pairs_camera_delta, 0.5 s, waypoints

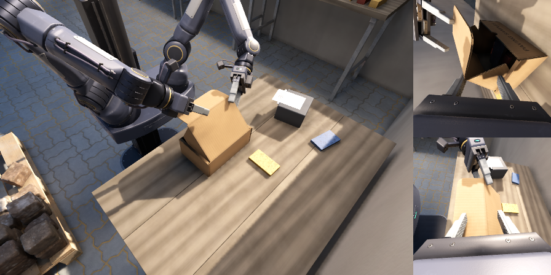R -30 -91 713, 66 14 74, 67 35 -66, 66. L 93 -118 802, -28 93 -22, 23 29 93, 66. Base. Camera 706, -1 -62 -79

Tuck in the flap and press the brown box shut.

R: position x=+7 y=+35 z=+33 rotation rx=+0.0 ry=+0.2 rz=-0.1 | L: position x=+0 y=-1 z=+0 rotation rx=+0.0 ry=+0.1 rz=+0.0 grip=-1 | base forward=+0 left=+0 turn_left=+0.0
